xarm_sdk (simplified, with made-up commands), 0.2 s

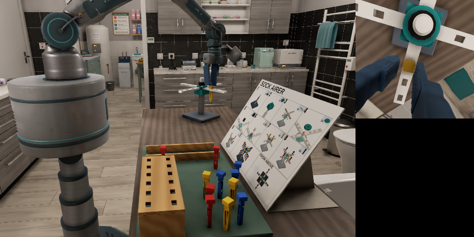R 704 -41 197, -1 0 -100, 97 24 -1, 26. Base. Camera -20 -1060 413, 43 85 -31, 89 -46 -1
arm.set_servo_cartesian([704.2, -40.5, 197.3, -179.2, 0.1, 104.1])
arm.set_gripper_position(241)
base.move(0.0, 0.0, 0.0)

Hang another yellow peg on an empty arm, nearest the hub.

arm.set_servo_cartesian([695.2, -53.1, 217.6, -179.1, 0.1, 104.8])
arm.set_gripper_position(236)
base.move(-0.1, 0.0, 0.0)
